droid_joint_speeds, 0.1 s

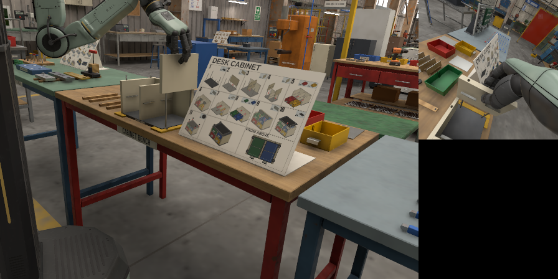R joints 15 -6 135 -23 -96 49, 467 -161 1113, 21 8 -97, 37 -93 1, 9, tips 20 41 149, 31 69 150, 9 68 150, -13 51 67. Torso joints 836. Base. Camera 44 -1230 1233, 44 83 -34, 89 -44 6

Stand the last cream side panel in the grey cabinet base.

[0.00, -0.09, -0.11, 0.01, 0.19, 0.08, 1.00, 0.000, 0.000, 0.000, 0.000, 0.000, 0.000, 0.000, 0.000, 0.000, 0.000, 0.000, 0.000, -0.001, 0.000, 0.000, 0.00]
